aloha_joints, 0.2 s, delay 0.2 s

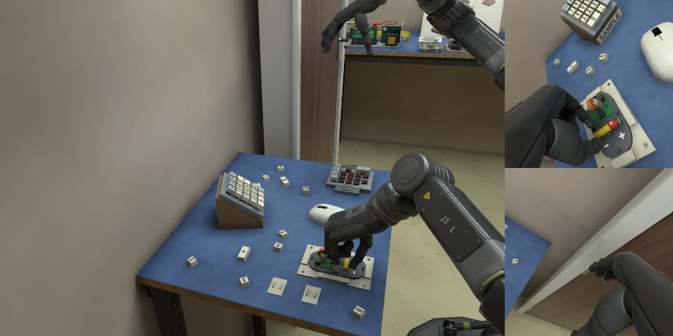R joints 130 43 -80 96 -95 99 -124, 508 -203 305, 1 0 -100, 100 -10 1, 96, tips 15 -12 123, 21 106 124, 4 106 125, -13 107 122, -28 104 102. L joints 83 76 -70 137 57 -83 61, 414 288 35, 0 9 -100, -100 -2 0, 6, tips 15 -31 124, 15 -61 125, 6 -42 72, -10 -41 62, -21 -39 57. Torso joints 203. Base. Camera 355 844 560, 34 -80 -50, -93 -36 -5
[1.447, 1.321, -1.225, 2.399, 0.990, -1.444, 1.057, 0.06, 0.015, -0.031, 0.124, 0.015, -0.061, 0.125, 0.006, -0.042, 0.072, -0.010, -0.041, 0.062, -0.021, -0.039, 0.057, 2.267, 0.755, -1.404, 1.675, -1.663, 1.731, -2.158, 1.00, 0.015, -0.012, 0.123, 0.021, 0.106, 0.124, 0.004, 0.106, 0.125, -0.013, 0.107, 0.122, -0.028, 0.104, 0.102, 0.203, 0.000, 0.000, 0.000]

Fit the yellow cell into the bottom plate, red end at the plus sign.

[1.467, 1.295, -1.232, 2.405, 0.993, -1.471, 1.079, 0.00, 0.015, -0.038, 0.124, 0.017, -0.055, 0.126, 0.007, -0.043, 0.074, -0.010, -0.040, 0.066, -0.021, -0.040, 0.060, 2.266, 0.756, -1.404, 1.675, -1.663, 1.731, -2.158, 1.00, 0.015, -0.012, 0.123, 0.021, 0.106, 0.124, 0.004, 0.106, 0.125, -0.013, 0.107, 0.122, -0.028, 0.104, 0.102, 0.203, 0.000, 0.000, 0.000]
